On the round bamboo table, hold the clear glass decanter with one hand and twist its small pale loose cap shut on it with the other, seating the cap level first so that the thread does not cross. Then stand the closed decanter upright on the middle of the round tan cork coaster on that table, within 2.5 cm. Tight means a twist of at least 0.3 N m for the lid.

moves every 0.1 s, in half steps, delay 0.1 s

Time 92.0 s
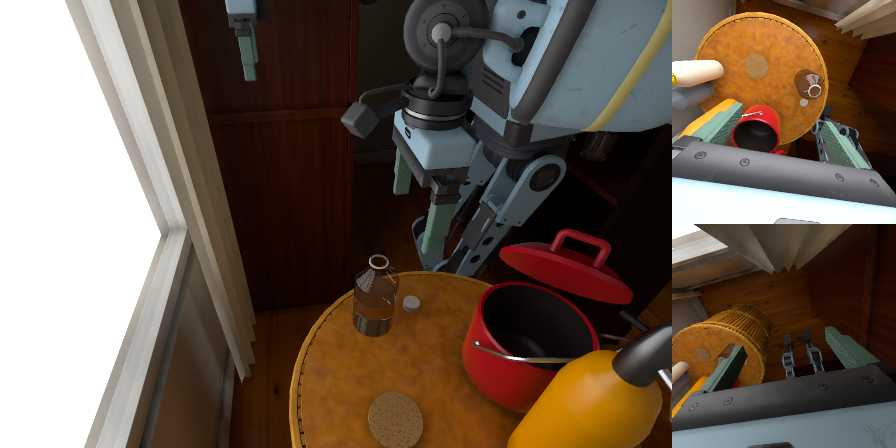C539 R460553432501600500485500599110e515515482 L525570338500600500485500599110e599524317

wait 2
Re493492511
Re488486517
Re488486517
Re490486515
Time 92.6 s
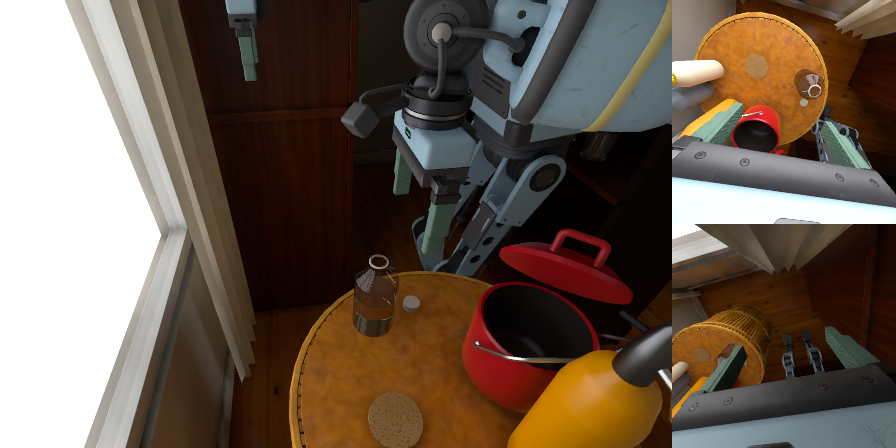C539 R460553432500600501485500599110e514514484 L525570338500600500485500599110e599524317

R500500500
hold
hold
hold
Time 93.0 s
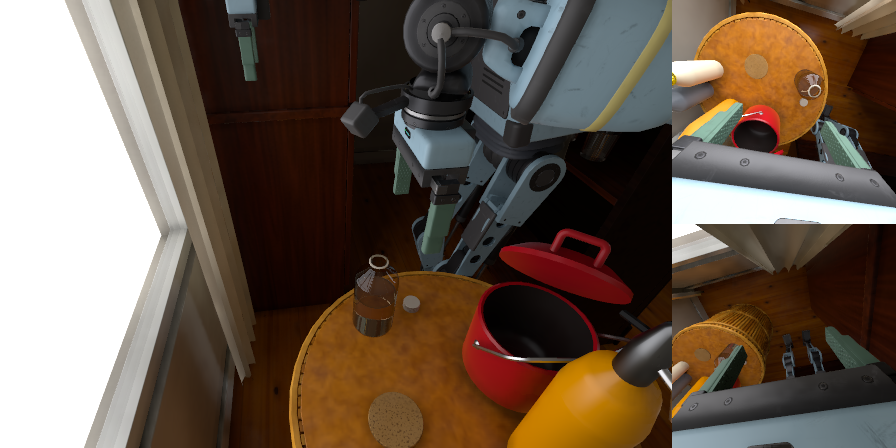C539 R460553432501600500485500599110e514514484 L525570338500600500485500599110e599524317

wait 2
R500504498
R499510494502498504500
R495520489505498511500
R492528483504498515500e502510498
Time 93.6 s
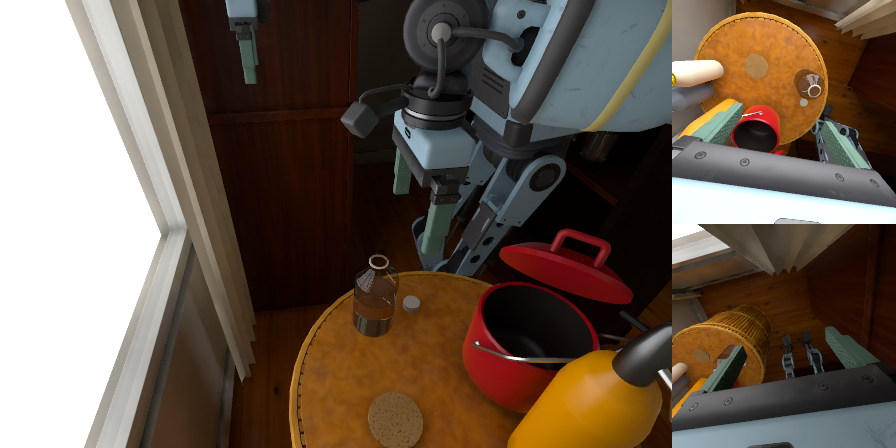C539 R460554431498600501484498599110e514514484 L525570338500600500485500599110e599524317

R491536477504498519500e502510498
R491542477505496523500e504516496
R493548473505494523500e509518495
R495554469505492523500e509520493
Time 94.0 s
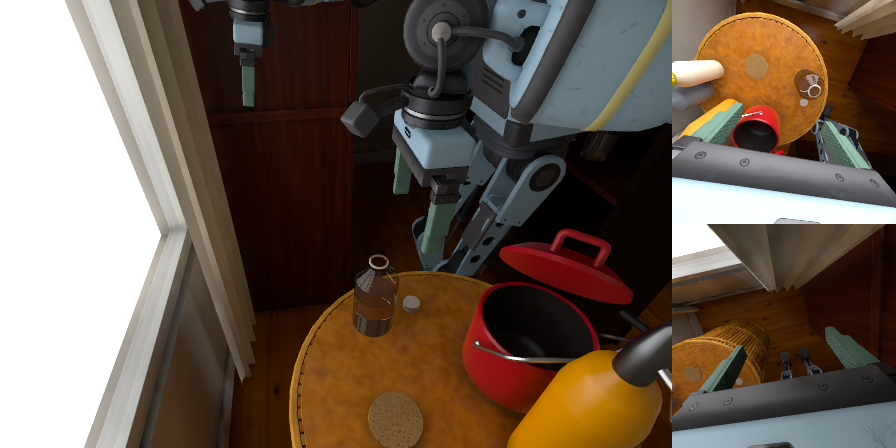C539 R458563426483598505483492598110e515517483 L525570338499600500485500599110e599524317

R498560468505490523500e507522495
R499560470503488523500e506524497
R503558472502486520500e508522499
R507554475502486518500e508518499
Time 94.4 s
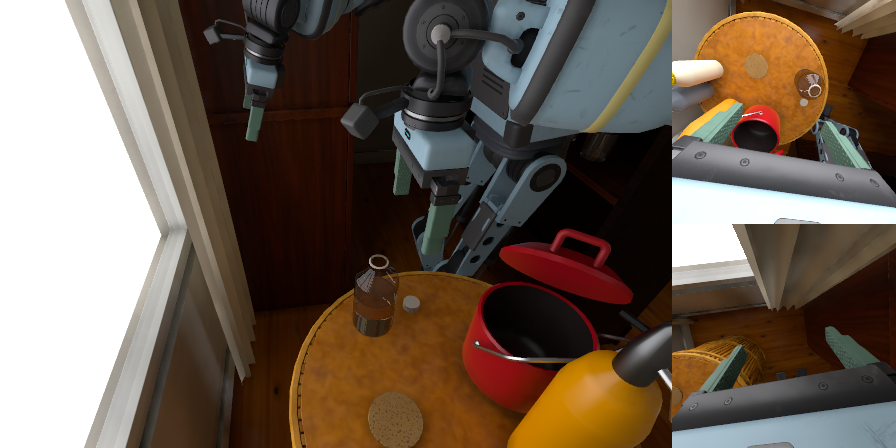C539 R457576420466594507477485596110e517522481 L525570338500600500485500599110e599524317

R510554479502488514500e508518499
R508546483501490512500e506516501
R506534487499490508500e504512500
R507524493499492506500e504508502
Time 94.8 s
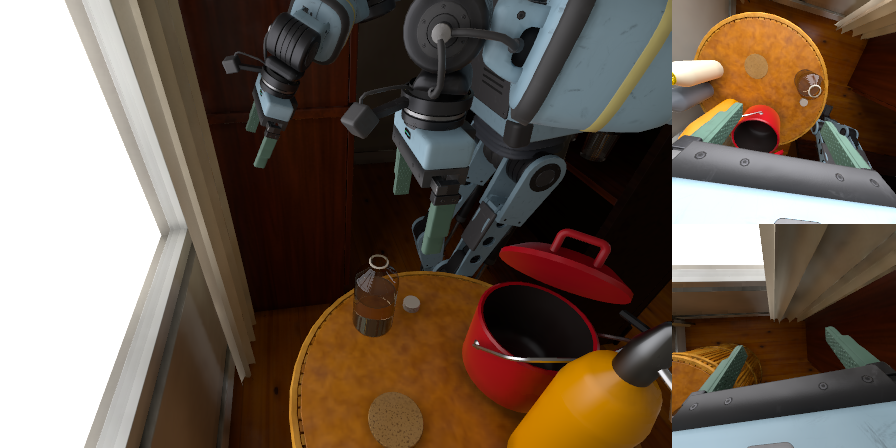C539 R459586415456590504470481594110e519525481 L525570338500600500485500599110e599524317

R504514496e502504502
Re500502500
R500502500
hold
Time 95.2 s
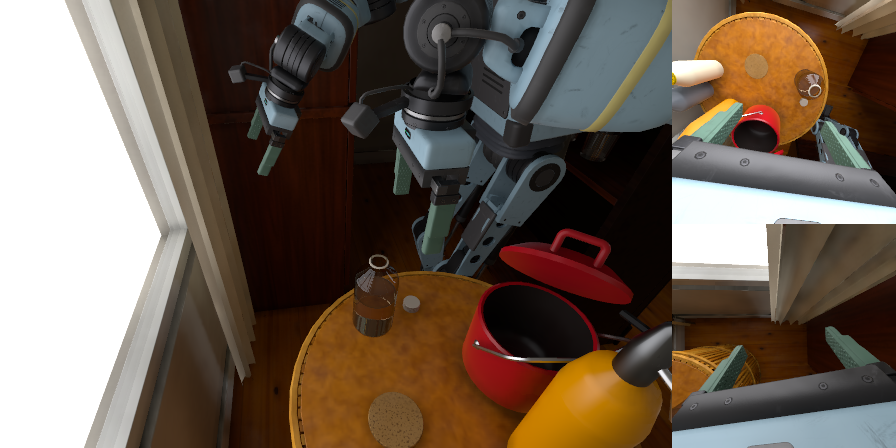C539 R460589414454589503468480593110e519527481 L525570338500600500485500599110e599524317

hold
hold
R500522500499498506500 L497502508497486506460
R502546498498496514500 L494504517495472509500
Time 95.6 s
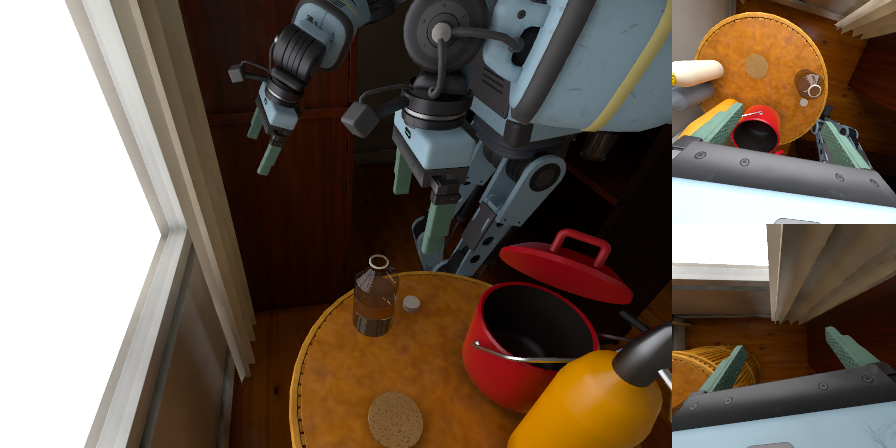C539 R460589414453588503468480593110e519527481 L525570338499600499484500599110e599524317

R504560496496496518500 L496506522495468511500
R504562496494496519500 L496504522495466511500
R508564497492494519500 L496504520495466511500
R510564497492494517500 L494504519495468511500
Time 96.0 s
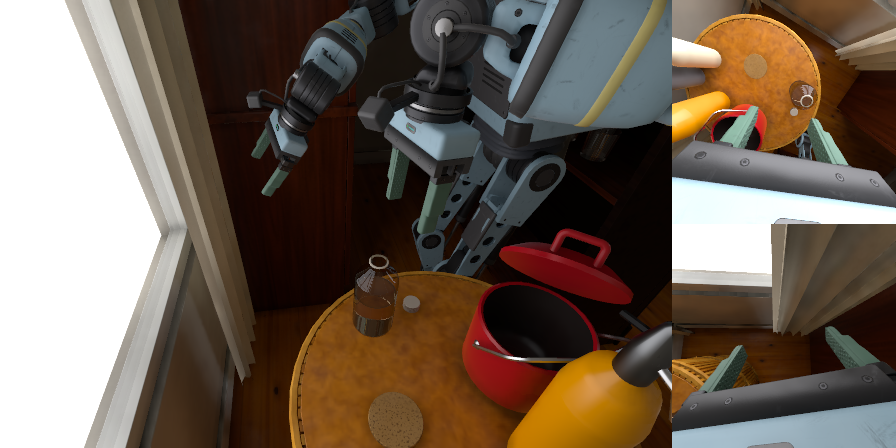C539 R461602414442581498468479592110e522534482 L523571343491599494459502591070e600525318

R514562500490494515500e513534512 L494504517495468511500
R518562498490492513500e513534514 L496506518495466511500
R520562498488490513500e515538514 L496510520493466511500
R527562495489488511500 L494516519493468511500
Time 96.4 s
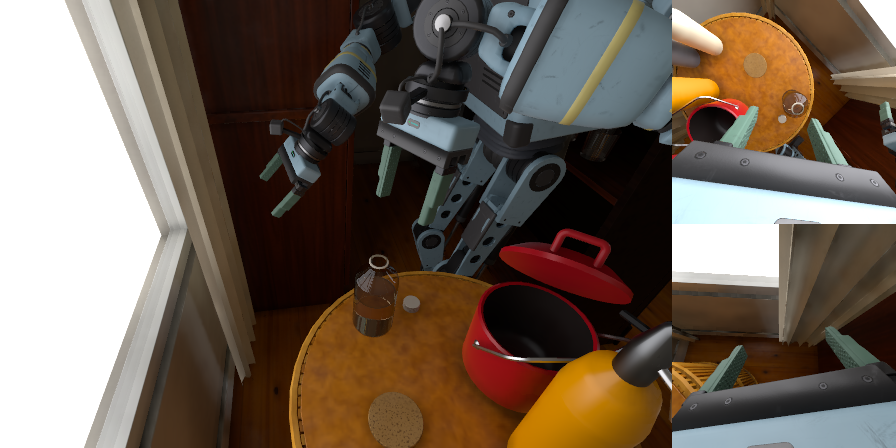C539 R464616413434574489465482592110e525542485 L522573347485598486438501578070e599528319

R529558495487486509500 L490524515491468511500
R533560496487486507500 L490538513489466507500
R537556494487486507500 L490546513489466507500
R541552493485482504500 L490548513489468507500
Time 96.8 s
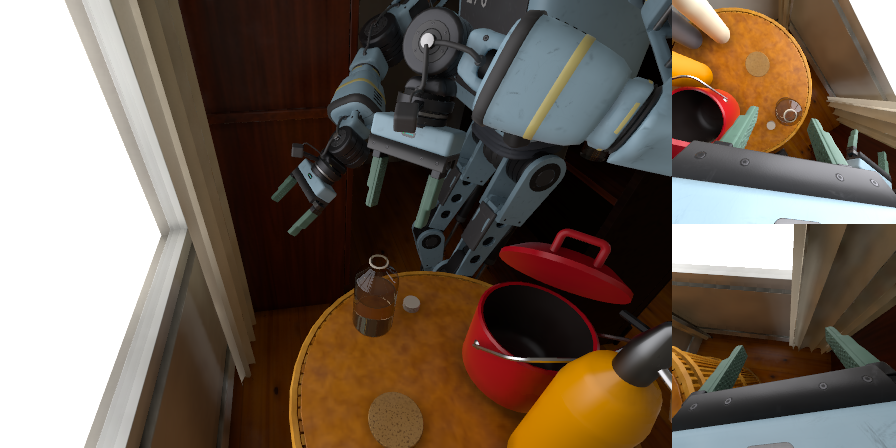C539 R471629412431568476457488589110e529551488 L520579350483595475420501560070e595537323

R545550491483480504500 L492548513489468507500
R549544492483478504500 L490548515487468507500
R556538488481476504500e515526526 L490550515487466505500
R558530488481474506500e513526526 L490548513489466505500
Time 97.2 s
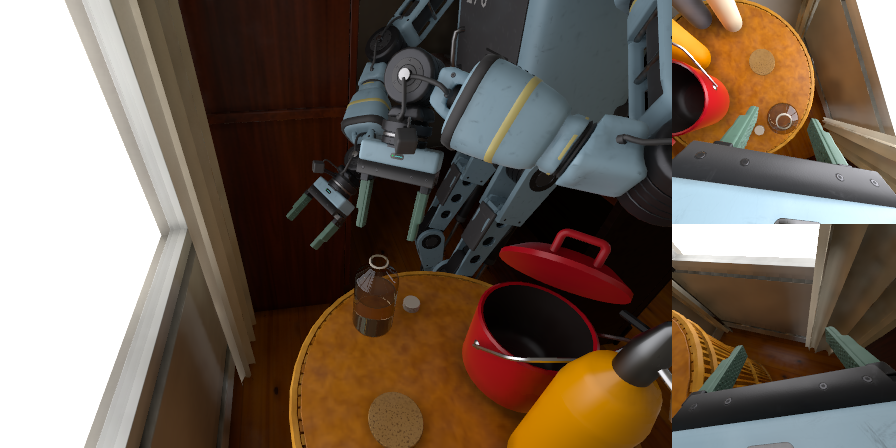C539 R481639410434561457444497583110e534559493 L518590353486592463408502538070e590548330

R558518488483474508500 L492544513489470507500
R551508490485478508500 L495540511489474505500
R529500493491486505500 L497524508494484503500
R508500497
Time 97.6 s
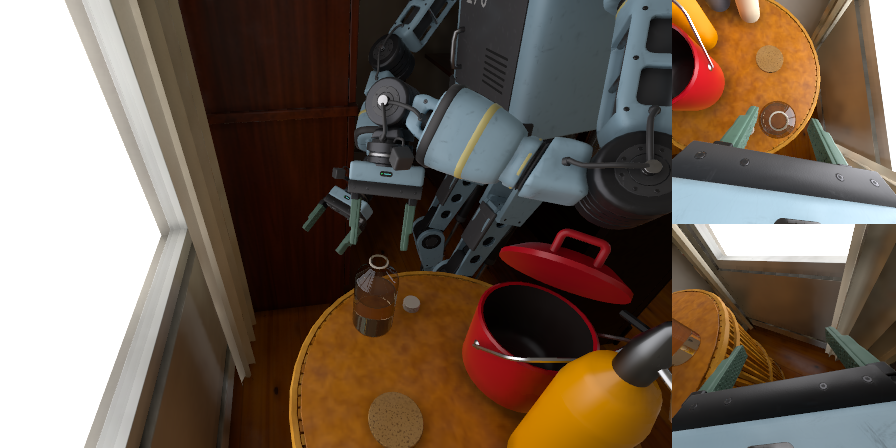C539 R493643408440552439430503572110e537564499 L517599356492588454401500517070e586557338

hold
hold
Le496494496
Le490478485
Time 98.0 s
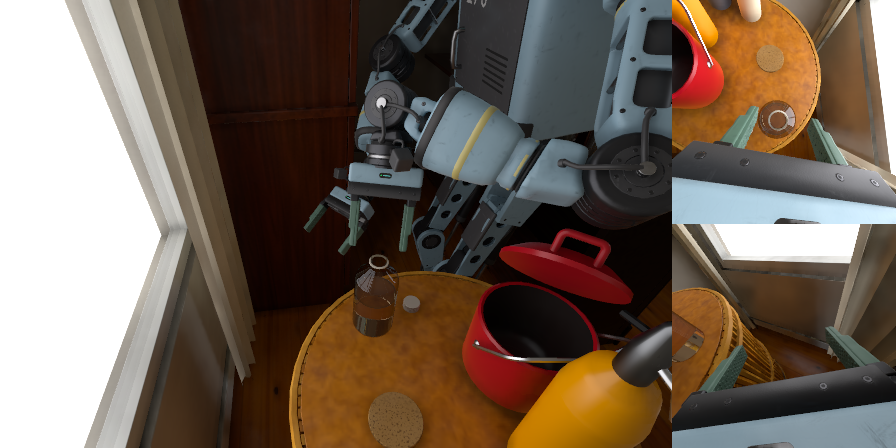C539 R493643407441552438429503571110e537564499 L517599356492588453401500516070e585558339

L498500500e483464474
Le479458471
Le479458473
Le478456477
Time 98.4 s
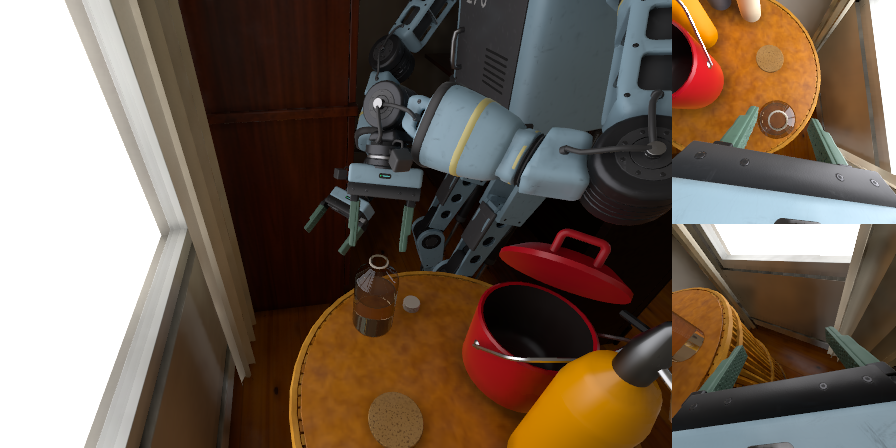C539 R493643407441552438429503571110e537564499 L517600356492588453401500516070e582551334

L502500500e478456479
Le480458482
Le480462486
Le479460488
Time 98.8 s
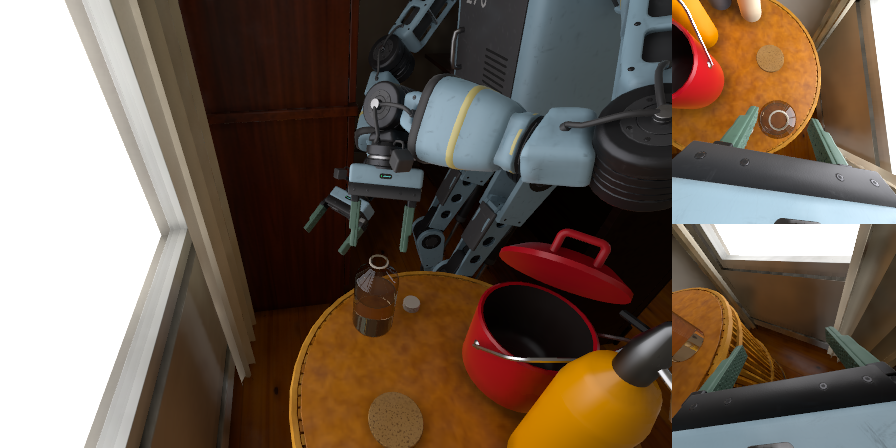C539 R493643407441552438429503571110e537564499 L517599356492588453401499516070e578542330

L500500500500500498500e477460489
L500500500e479462492
Le479462494
Le479462494
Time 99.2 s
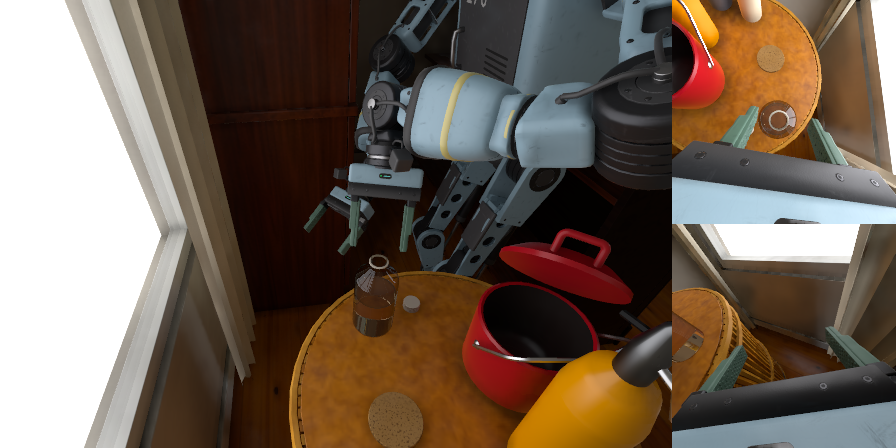C539 R493643407440552438429503571110e537564499 L517599356492588453401500516070e573533327

Le478462496
Le478462497
L500498500e478462499
Le482468500
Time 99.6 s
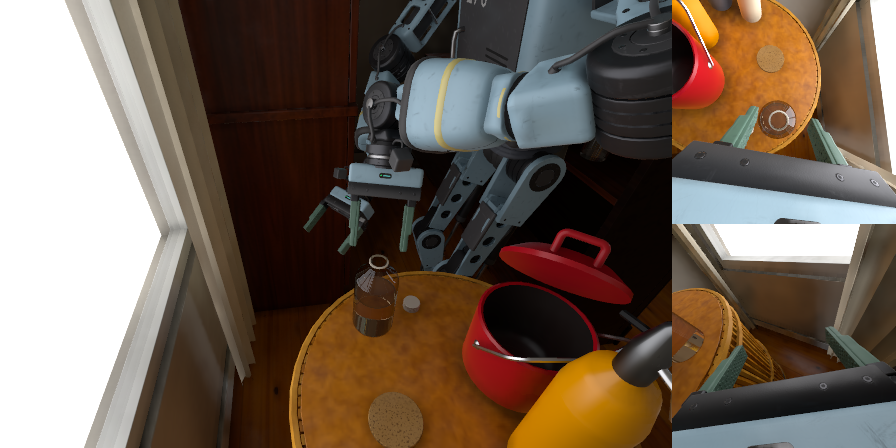C539 R493643407440552438430503571110e537564499 L517599356492588453401500516070e568525326

L500500500
hold
hold
L500500500
hold
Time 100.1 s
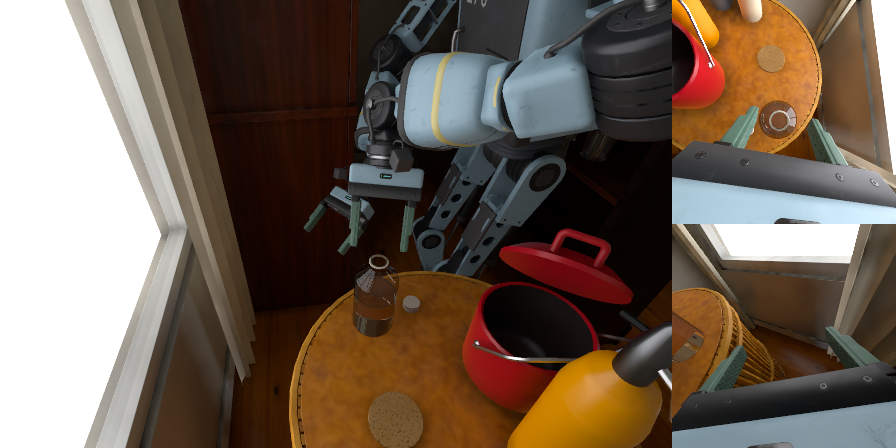C539 R493643407440552438429503571110e537564499 L517599356492588453401500516070e566521327

L500508498500500500486
L502526496
L504540496
L502544496
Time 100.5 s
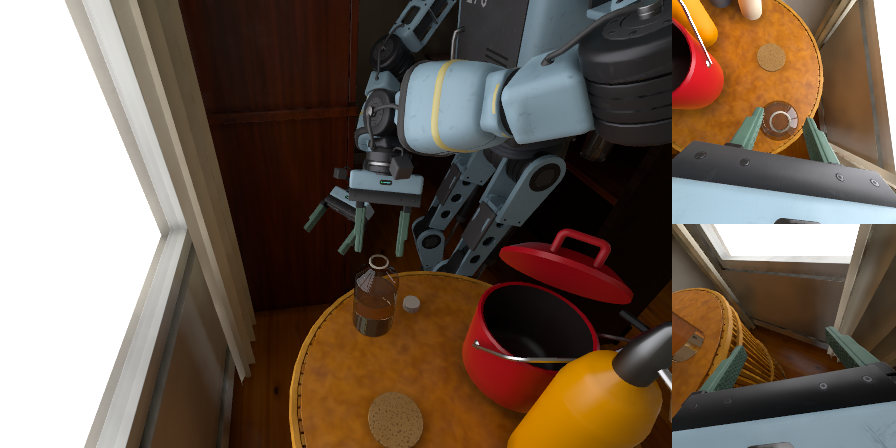C539 R493643407440552438429503571110e537564499 L517603355492588453401500516056e566522327

L500538498e491512509
L502520500
hold
hold
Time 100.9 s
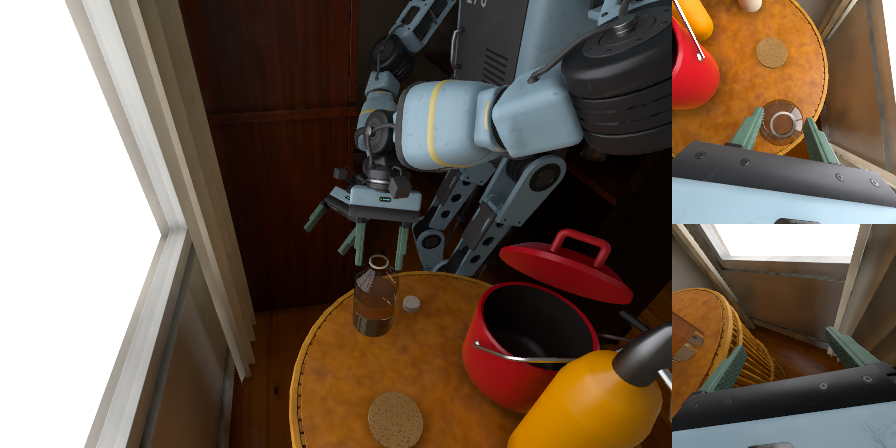C539 R493643407440552438429503571110e537564499 L517609355492588453401500517056e565525328

L500500500500498500460
L500500500500498498460
L500500500500500498460
L498500500500500500462
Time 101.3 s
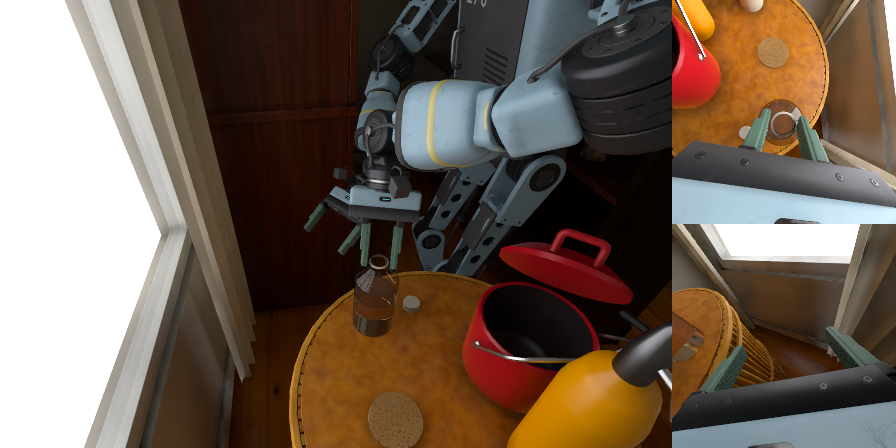C539 R493643407440552438429503571110e537564499 L517609355493588453401501516031e565525328

L500500500
hold
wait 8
R517484492493496507500 L498474502
R536466484486492515500 L495450507500504500500
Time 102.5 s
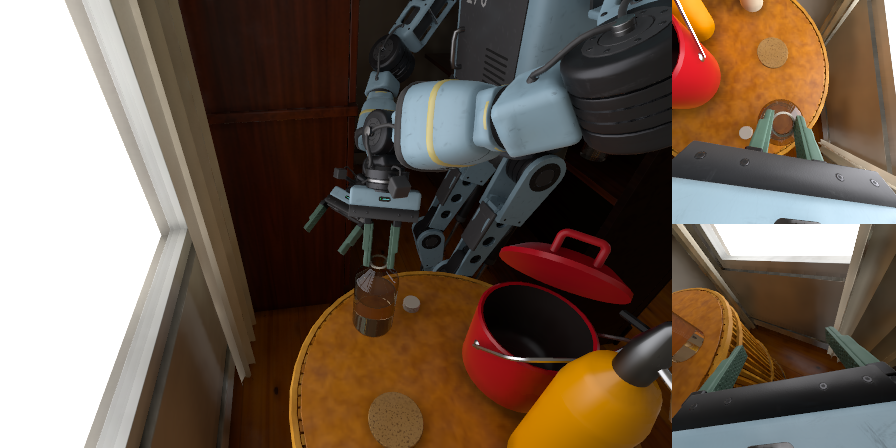C539 R493642407440551438429503571110e537564499 L517609355493588453401501516029e565525328

R549454479480488518500e499506522 L484444530500516502500
R555448478478486520500 L477456558500528502500
R559446477477484522500 L469474575500534502500
R557446478477484522500 L465488580500536502500e452502535
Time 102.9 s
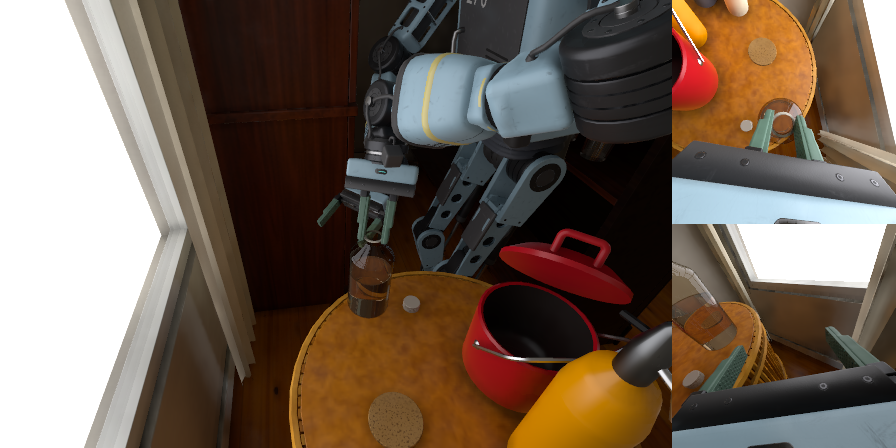C539 R504632402441532426423503563110e537566504 L514600363486588455405500530029e563522329

R550456482480488518500 L467496581500538500500e451504539
R540464484484490514500 L471494581500536500500e455506539
R525480491491494509500 L490496585500528500500e457512541
L512496588500520500500e461516544
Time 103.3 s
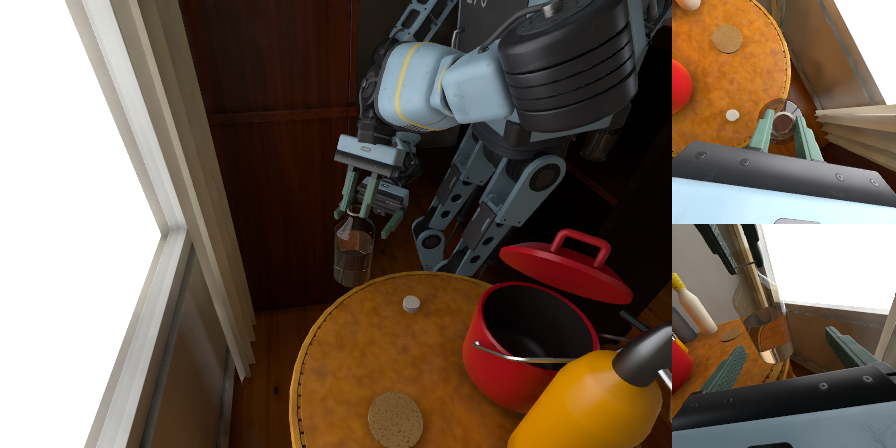C539 R514623399445515418417500556110e539567505 L507599381474588460416500554029e553524337

L530496576500512500500e469518539
L534494558e478516532
L529496542e483514526
L522496533e486510520
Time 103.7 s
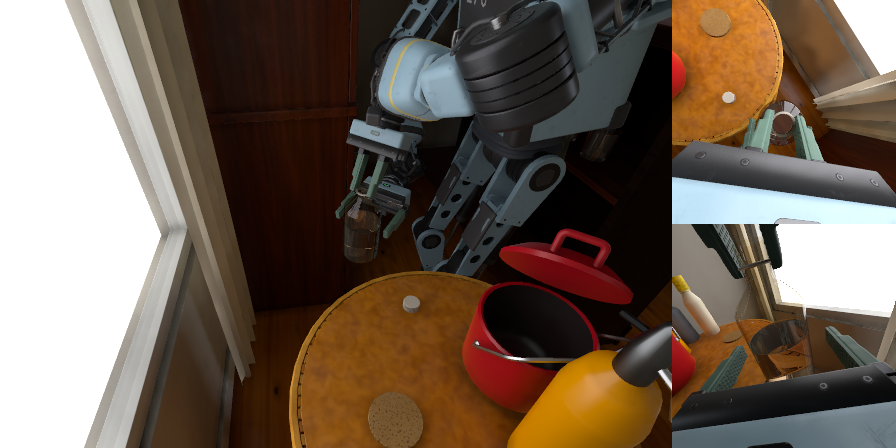C539 R514623399445514418417500556110e539567505 L513599396471588462420500560029e546528345

L519496528
L517496526
L510494517
hold
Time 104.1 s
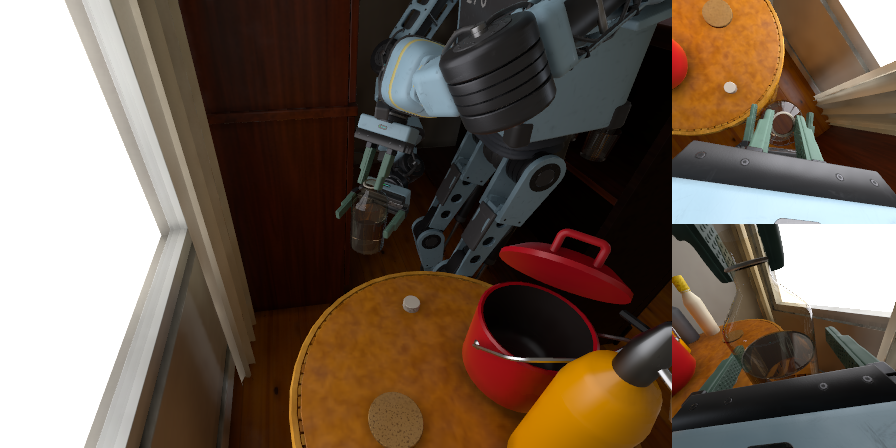C539 R514623399445514418417500556110e539567505 L516599402471588462420500560029e543530349

hold
hold
R504500498500500500460
R506500497500500500460
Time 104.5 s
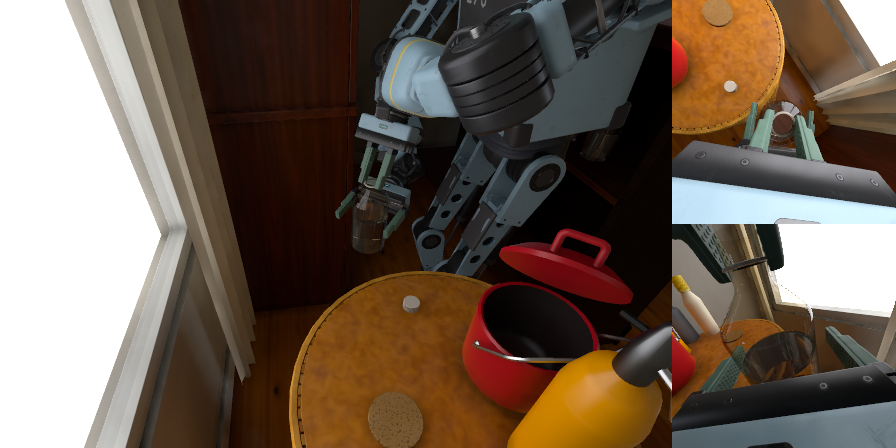C539 R514623398445514418417500556110e539567505 L516599402472588462420500560029e543530350

R504500496500500500460 L502496500
R500500498500500500460
R500500500500500500460
R500500502500500500490
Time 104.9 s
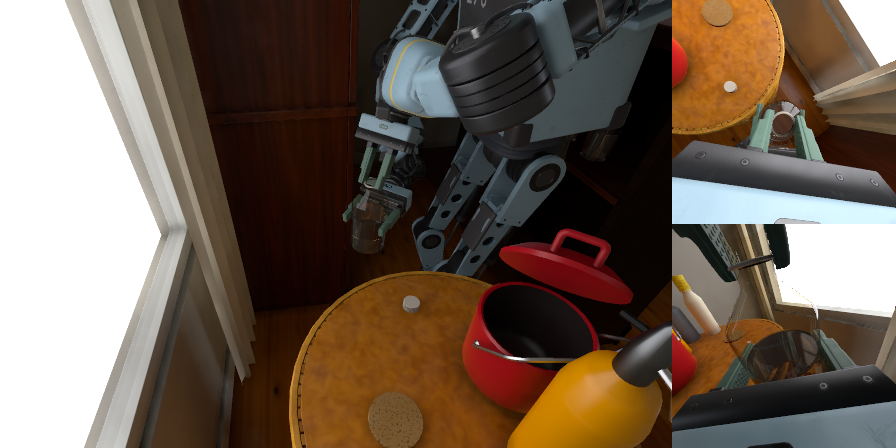C539 R515623398445514418417500556079e539568504 L516599402471588462420500560029e543530350

R500500502500500500490
R500500500500500500490
hold
hold
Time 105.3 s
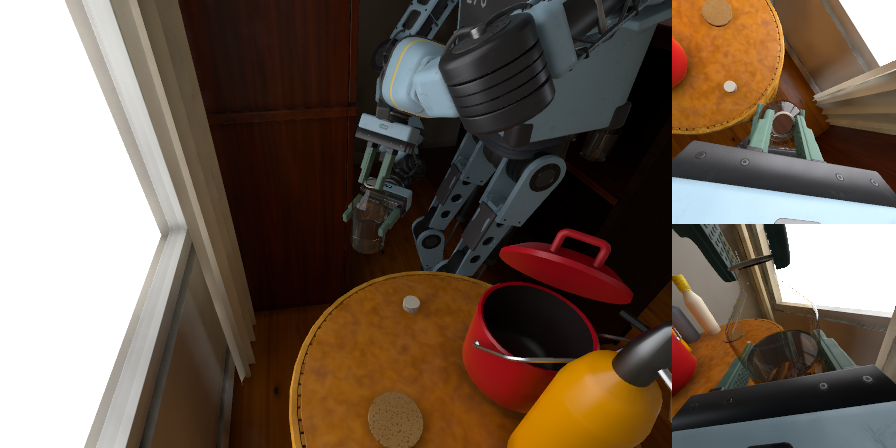C539 R515623398445514418417500556079e539568504 L516599402471588462420500560029e543530350

hold
hold
hold
L500500500500500500531
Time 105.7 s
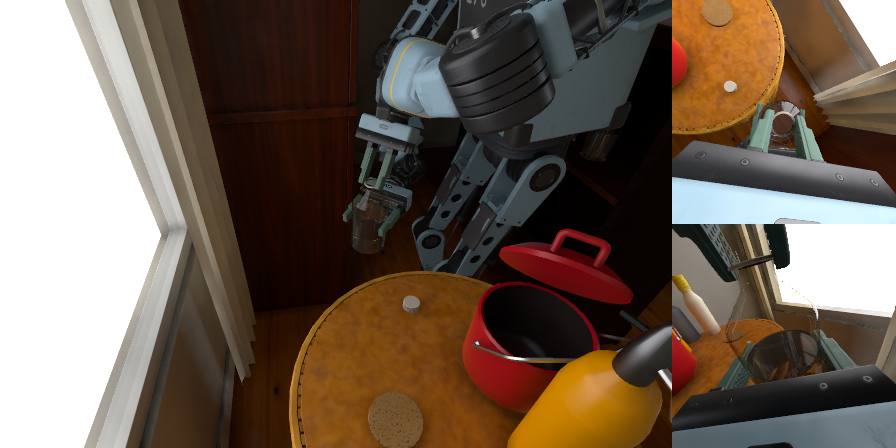C539 R515623398445514418417500556079e540568504 L516599402471588462420500560029e543530350

hold
hold
hold
hold
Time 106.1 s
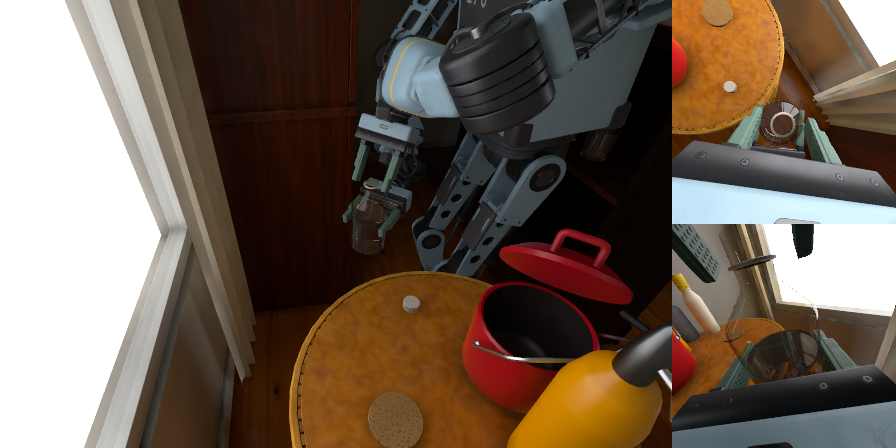C539 R515623398445514418417500556079e540568504 L516599402471588462420500560060e543530349

hold
hold
R500496500
hold
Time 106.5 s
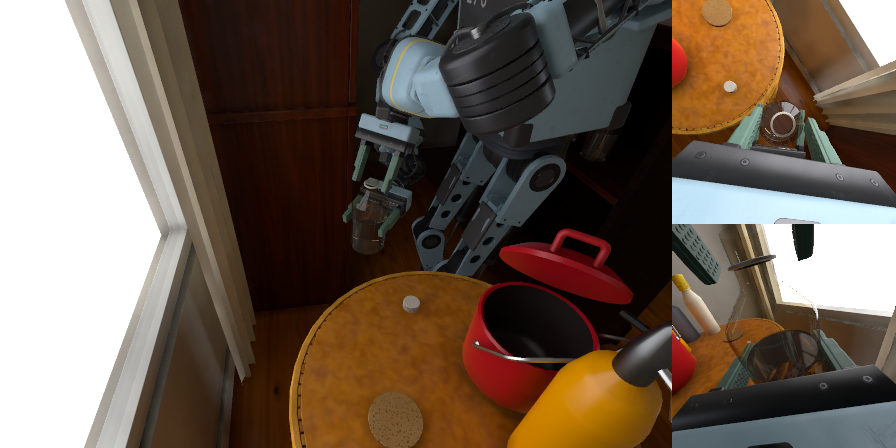C539 R515623398445514418417500556079e540568504 L516599402471588462420500560060e543530350

hold
L502486500
L502464498500500498500
L510456483505504494500
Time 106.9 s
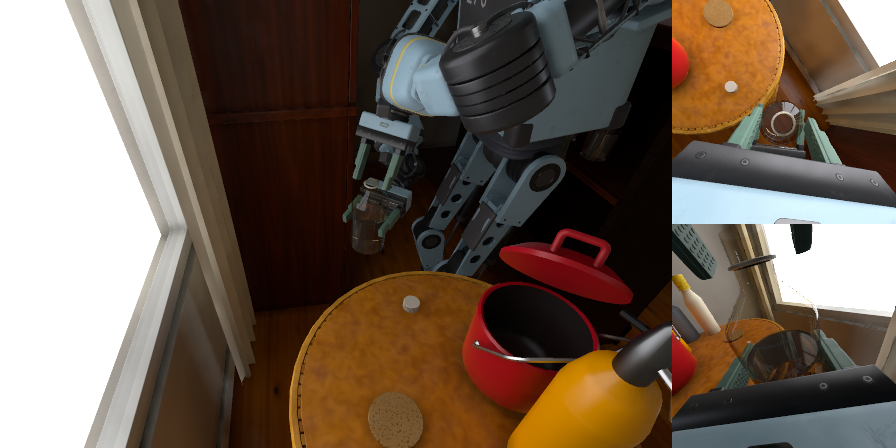C539 R515623398445514418417500556079e540568504 L517597402472588462420500560060e543530349

L525470455511514489500e544460433
L538490432516520484500e575456408
L545506421518522480500e599460405
L547514421520524480500e613462412
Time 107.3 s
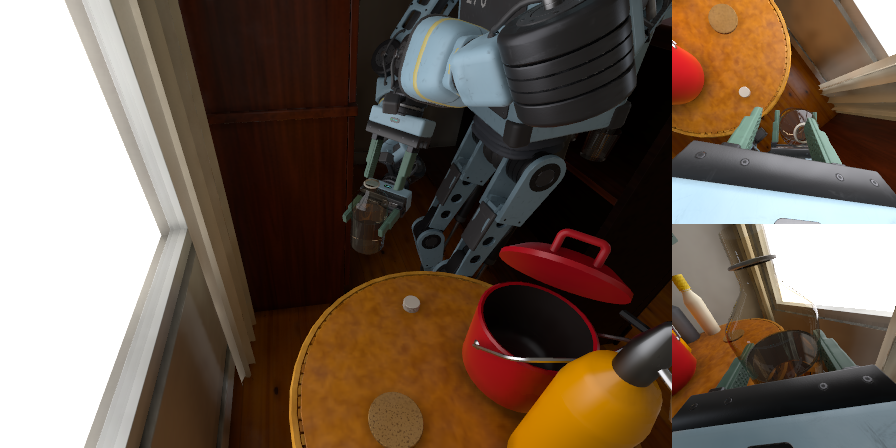C539 R515623398445514418417500556079e540568504 L523592391477593473427501569060e552522337

L547516421520524480500
L542528428518524480500
L535546442514528481500
L527566457512530483500
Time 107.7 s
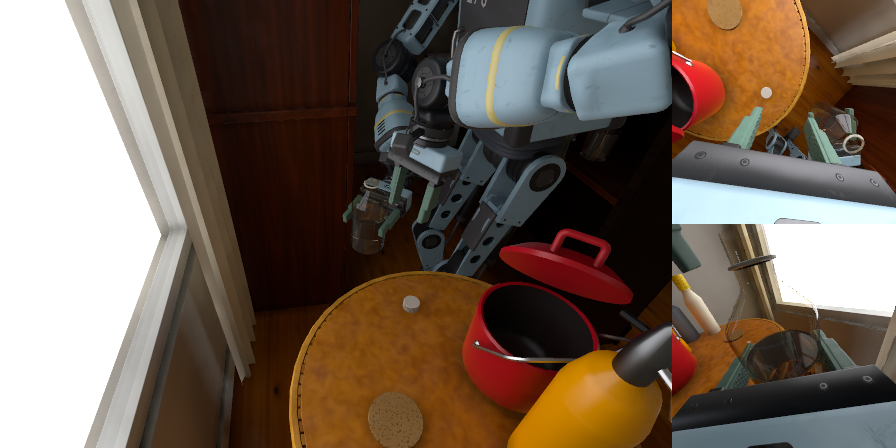C539 R515623398445514418417500556079e540568504 L532598374488599491442501581060e576515321

L522580466510532485500
L517588474508530487500
L516596480505526489500e481526512
L512598485503520492500e472532517
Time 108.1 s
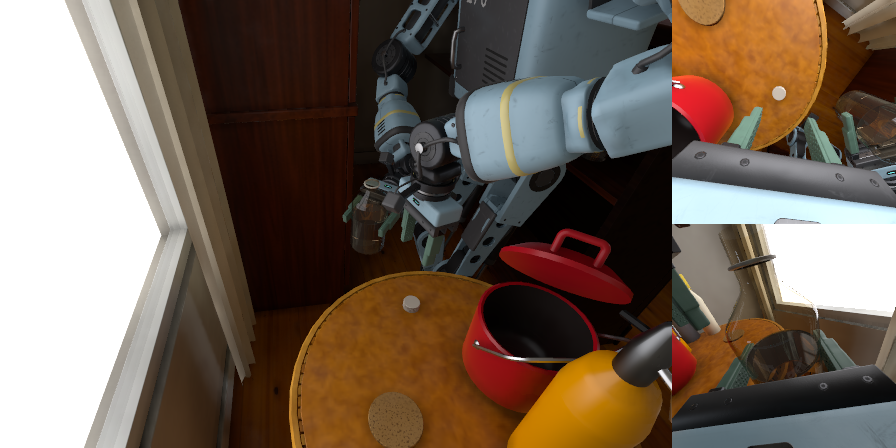C539 R515623398445514418417500556079e540568504 L537616367498600499462500592060e581518319

L507592493e469540521
L502580500e473540521
L500564502
L500542500
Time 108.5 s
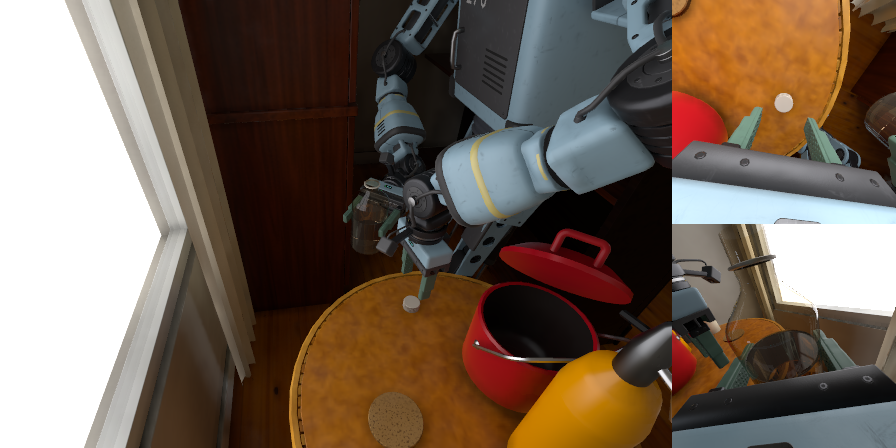C539 R515623398445514418417500556079e540568504 L538635366501600500468500595060e575526324

L502518500
L500502500
hold
hold
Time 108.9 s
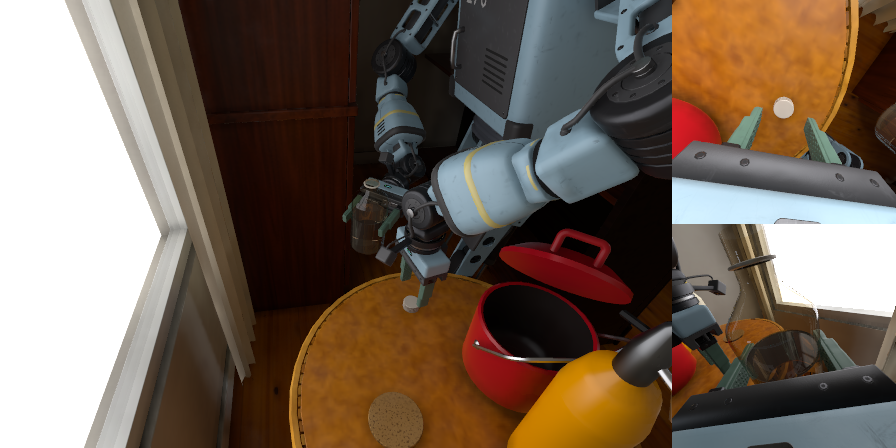C539 R515623398445514418417500556079e540568504 L538639366500600500468500595060e573529325

L502524502500500500496
L504548502
L504552502
L502542500
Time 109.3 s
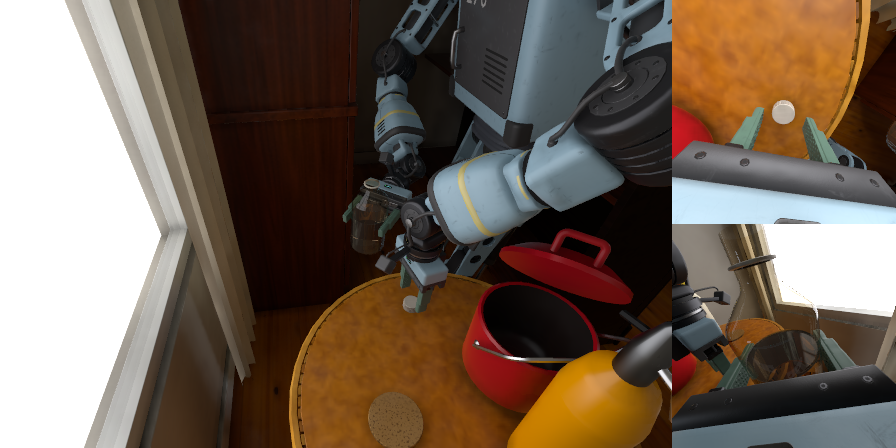C539 R515623398445514418417500556079e540568504 L538646366501600500468500595056e572533327

L502526500
hold
hold
L500500500500500500460
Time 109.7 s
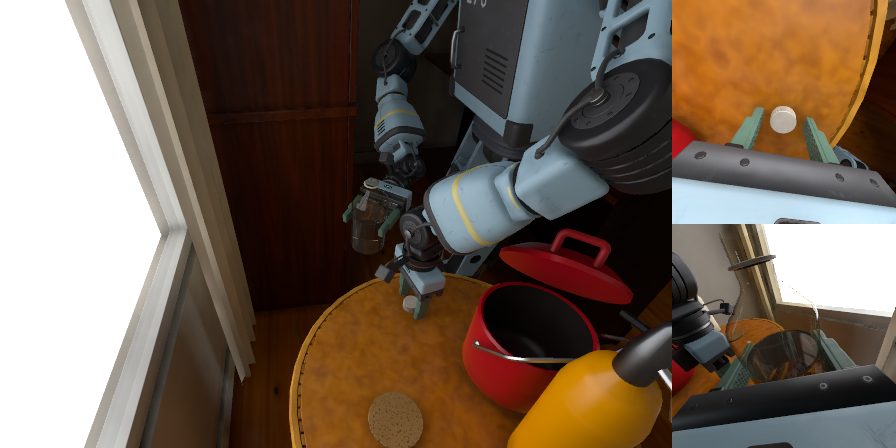C539 R515623398445514418417500556079e540568504 L538651366500600500468500595056e571536330

L500500500500500500460
L500500500500500500460
L500500500500500500467
hold
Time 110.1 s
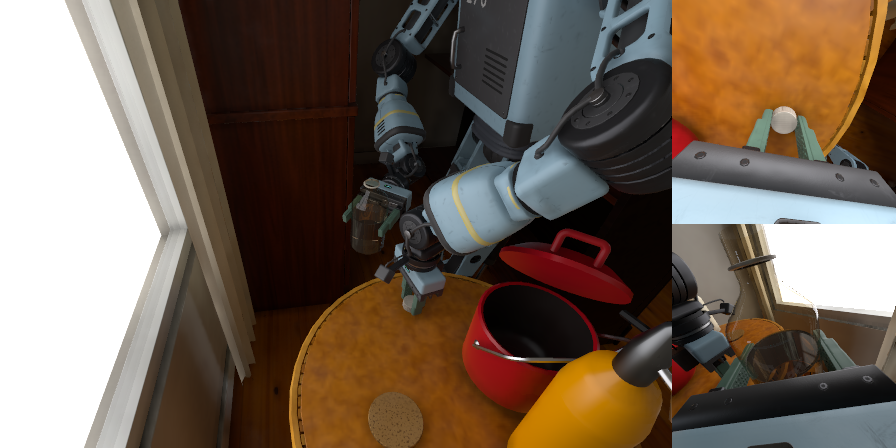C539 R515623398445514418417500556079e540568504 L538651366500600500468500595033e571536330

hold
L500476500
L500450500e508466481
L498426504500498500500e513454475
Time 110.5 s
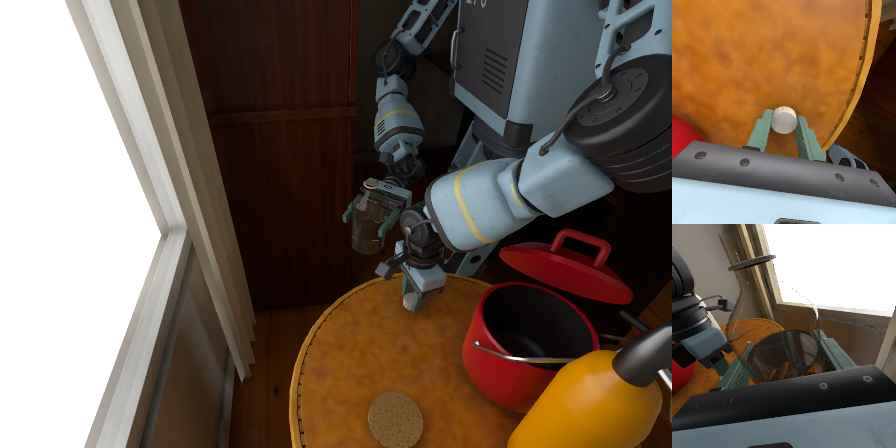C539 R515623398445514418417500556079e540568504 L538647366500600500468500595033e572535329

L497412508500496500500e517452472
L495404509500496500500e521452472
L495402509500496500500e523454476
L493396509500494500500e524452481
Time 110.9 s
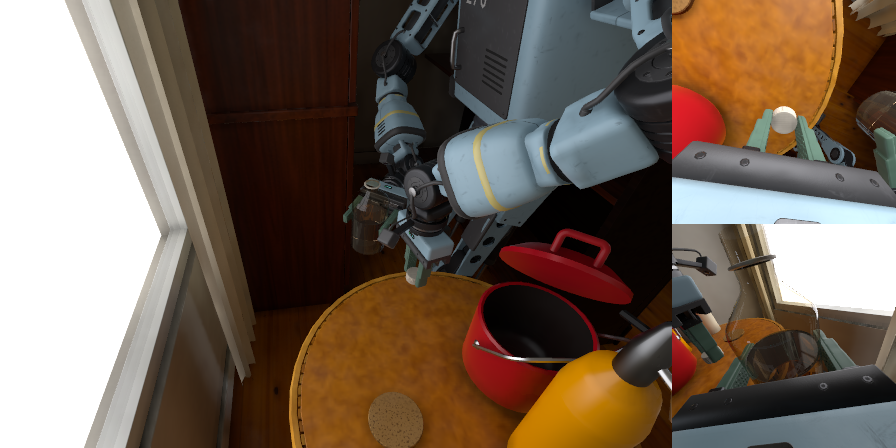C539 R515623398445514418417500556079e540568504 L537628368500600500465500594033e575525323

L495400509500494498500e522458482
L495400509500496498500e520460484
L495402509500496498500
L491398511500494500500
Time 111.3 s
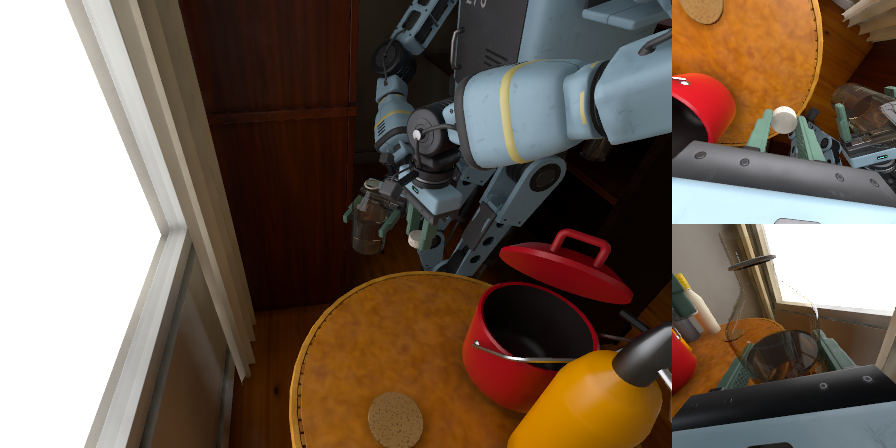C539 R515623398445514418417500556079e540568504 L536605370500600500462500592033e581515319

L490406519500494500500
L477426542500494498500
L462450564498494498500
L453472579498496500500e405498537
